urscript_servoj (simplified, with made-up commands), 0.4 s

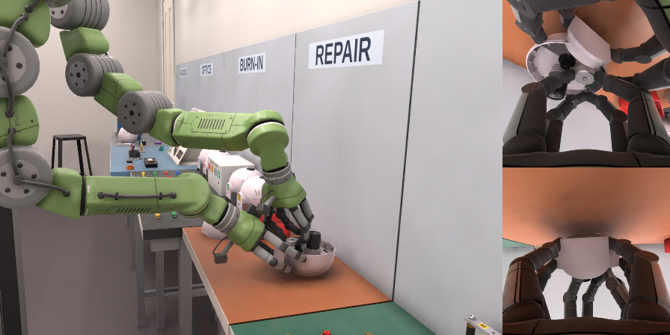R joints -15 -27 18 92 148 36 109, 513 -134 42, 82 2 -57, -2 100 0, 50, tips 19 -36 146, 18 30 146, -18 58 149, -18 -52 147. L joints -43 18 32 41 128 100 140, 542 -107 76, 34 17 -92, -60 80 -8, 22, tips 18 17 144, 18 -21 146, -18 -4 146, -18 5 145. Torso joints 791. Base. Camera 191 -974 402, 27 94 -19, 96 -27 2
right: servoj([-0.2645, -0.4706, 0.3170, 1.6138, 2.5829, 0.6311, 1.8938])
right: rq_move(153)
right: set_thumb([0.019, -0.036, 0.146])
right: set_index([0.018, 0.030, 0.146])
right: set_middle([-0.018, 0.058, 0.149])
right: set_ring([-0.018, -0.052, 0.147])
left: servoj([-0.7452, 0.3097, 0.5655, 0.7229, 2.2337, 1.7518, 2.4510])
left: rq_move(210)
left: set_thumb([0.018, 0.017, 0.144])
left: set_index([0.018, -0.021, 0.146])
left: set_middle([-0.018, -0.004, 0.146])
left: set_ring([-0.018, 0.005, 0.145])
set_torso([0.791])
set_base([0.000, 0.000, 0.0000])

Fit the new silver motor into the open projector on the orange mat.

right: servoj([-0.2622, -0.4669, 0.3176, 1.6087, 2.5849, 0.6366, 1.8895])
right: rq_move(183)
right: set_thumb([0.019, -0.018, 0.142])
right: set_index([0.014, -0.003, 0.133])
right: set_middle([-0.023, 0.014, 0.146])
right: set_ring([-0.022, -0.002, 0.138])
left: servoj([-0.7448, 0.3088, 0.5668, 0.7229, 2.2326, 1.7540, 2.4476])
left: rq_move(148)
left: set_thumb([0.018, 0.033, 0.144])
left: set_index([0.018, -0.033, 0.146])
left: set_middle([-0.018, -0.001, 0.142])
left: set_ring([-0.018, 0.013, 0.147])
set_base([0.000, 0.000, 0.0001])
